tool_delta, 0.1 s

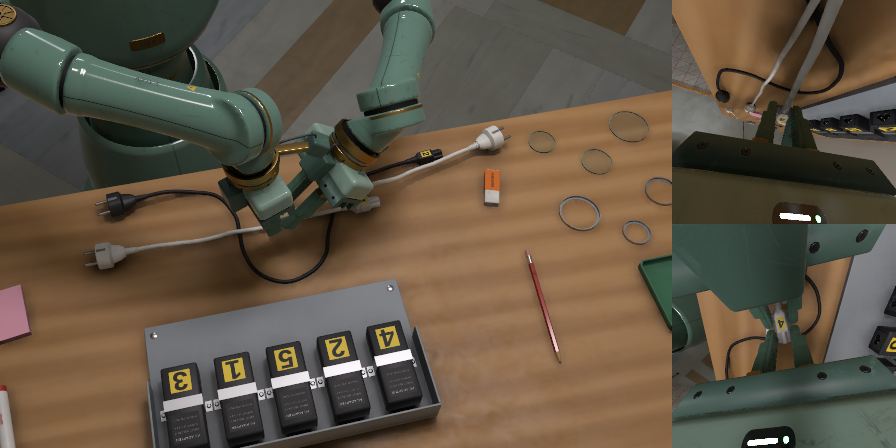R -72 891 571, 9 99 5, 51 -1 -86, 20. L -46 897 586, -64 70 -32, 50 6 -87, 20. Camera 1768, 2 84 54, 100 -2 0

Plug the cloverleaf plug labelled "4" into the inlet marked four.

R500500500501500500518 L500500500500500500480
